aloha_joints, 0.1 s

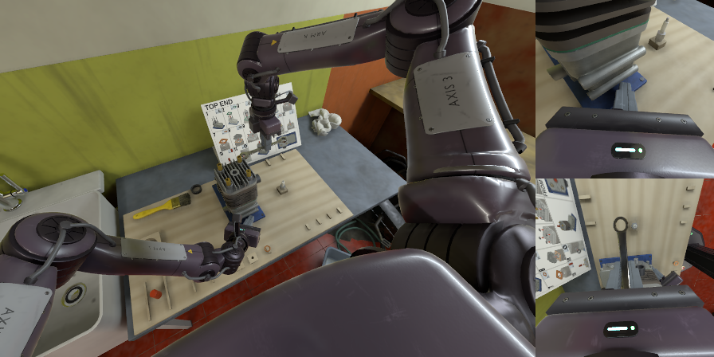R joints 119 33 -131 84 -70 24 -135, 556 -263 1045, 0 -4 -100, -100 -1 0, 13. L joints 75 -2 -145 87 21 -47 -72, 447 -140 818, 63 -56 -53, -66 -75 1, 0. Torso joints 796. Base. Head -28 52. Camera 117 -36 1500, 54 -29 -79, -47 -88 0
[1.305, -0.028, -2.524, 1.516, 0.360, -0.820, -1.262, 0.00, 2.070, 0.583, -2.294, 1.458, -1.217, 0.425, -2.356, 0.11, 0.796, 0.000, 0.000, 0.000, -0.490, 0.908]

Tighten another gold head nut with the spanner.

[1.280, -0.025, -2.511, 1.487, 0.294, -0.786, -1.244, 0.00, 2.066, 0.567, -2.300, 1.432, -1.212, 0.438, -2.395, 0.00, 0.794, 0.000, 0.000, 0.000, -0.489, 0.908]
